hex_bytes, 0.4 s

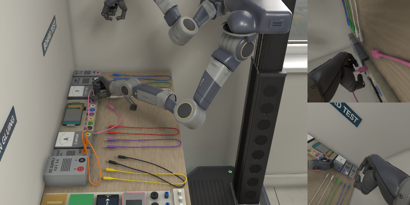R -162 659 1631, 0 100 0, -100 0 -3, 6, tips 17 32 106, 18 62 108, 6 43 74, -10 40 66, -21 39 60. L -266 948 1492, -91 42 -2, 0 -6 -100, 14, tips 17 -26 106, 17 -67 107, 7 -43 74, -10 -40 66, -22 -39 60. Base. Camera 999, 0 55 84, 100 -1 0

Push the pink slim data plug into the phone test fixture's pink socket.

800800800800800800EFF800800800800800800800800800800800800800800800800800800800800800EE28097BF7FF7FE84A7FE800800800800800800800800800800800800
